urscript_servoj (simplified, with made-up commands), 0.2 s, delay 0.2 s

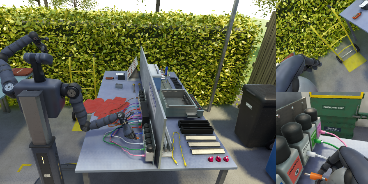R joints -5 9 90 103 -35 -80 102, -56 -717 73, -2 -60 -80, -100 3 0, 0, tips 14 36 124, 16 58 126, 7 45 62, -10 43 56, -22 42 51. L joints 129 33 -82 85 91 -99 52, 531 143 588, 0 0 -100, -100 0 0, 96, tips 15 12 123, 21 -106 124, 4 -106 125, -13 -107 122, -28 -104 102. Torso joints 761. Base. Camera -1211 -627 1081, 89 -7 -45, -6 -100 4
right: servoj([-0.0806, 0.1582, 1.5694, 1.8062, -0.6086, -1.4048, 1.7780])
right: rq_move(254)
right: set_thumb([0.014, 0.036, 0.124])
right: set_index([0.016, 0.058, 0.126])
right: set_middle([0.007, 0.045, 0.062])
right: set_ring([-0.010, 0.043, 0.056])
right: set_little([-0.022, 0.042, 0.051])
left: servoj([2.2445, 0.5768, -1.4319, 1.4875, 1.5824, -1.7260, 0.9137])
left: rq_move(0)
left: set_thumb([0.015, 0.012, 0.123])
left: set_index([0.021, -0.106, 0.124])
left: set_middle([0.004, -0.106, 0.125])
left: set_ring([-0.013, -0.107, 0.122])
left: set_little([-0.028, -0.104, 0.102])
set_torso([0.761])
set_base([0.000, 0.000, 0.0000])

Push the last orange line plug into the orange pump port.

right: servoj([-0.0781, 0.1834, 1.5712, 1.7699, -0.6121, -1.3989, 1.7813])
right: rq_move(255)
right: set_thumb([0.017, 0.069, 0.108])
right: set_index([0.023, 0.023, 0.107])
right: set_middle([0.007, 0.045, 0.063])
right: set_ring([-0.011, 0.043, 0.055])
right: set_little([-0.021, 0.041, 0.051])
set_base([0.000, 0.000, -0.0002])
